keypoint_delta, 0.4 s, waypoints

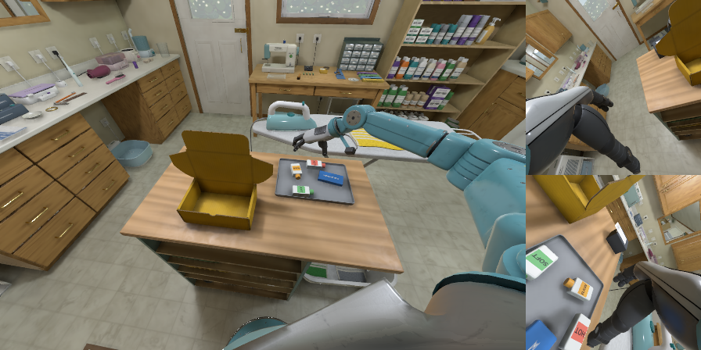R 185 431 549, 7 94 34, -96 -3 28, 96, tips 15 -11 123, 21 105 124, 4 105 125. L -485 270 121, 0 100 0, 34 0 -94, 96, tips 15 12 123, 21 -106 124, 4 -106 125. Base. Head -20 46. Camera 556, 0 72 69, 100 0 0

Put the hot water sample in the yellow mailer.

R558553528499490533492497496t500500500i500500500m500499500 L500500500 B500500500
